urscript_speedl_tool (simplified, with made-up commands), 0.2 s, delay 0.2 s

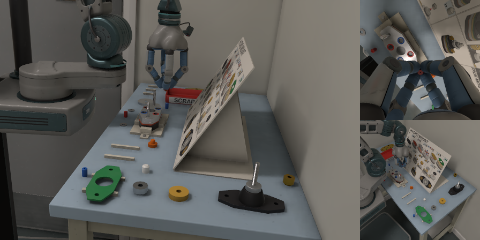R -19 283 987, 0 100 0, 15 0 -99, 7, tips 0 -13 157, 14 0 158, 0 13 157, -12 0 158. Base. Camera 430, 3 37 93, 100 -7 0

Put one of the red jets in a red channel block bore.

speedl(in_tool([-0.046, -0.028, 0.088, 0.02, 0.01, 0.05]), a=5)
rq_move(255)
set_thumb([0.000, 0.000, 0.000])
set_index([0.000, 0.000, 0.000])
set_middle([0.000, 0.000, 0.000])
set_ring([0.000, 0.000, 0.000])
set_base([0.000, 0.000, 0.00])
